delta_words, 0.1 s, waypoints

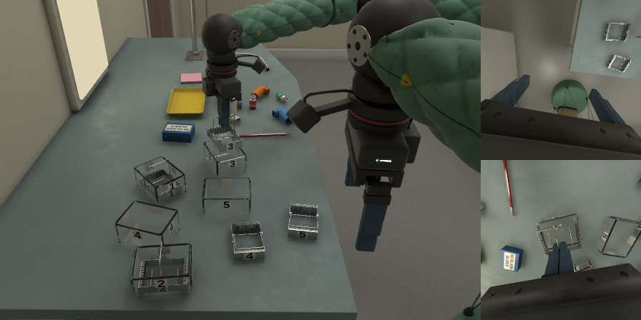R -39 481 883, 0 100 0, 39 0 -92, 1. L 148 336 396, 0 100 0, 11 0 99, 110. Camera 615, 0 56 83, 100 0 0

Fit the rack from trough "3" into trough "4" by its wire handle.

R left 5 up 10 near 5 cw 5 close 1 L down 1 tipaway 0
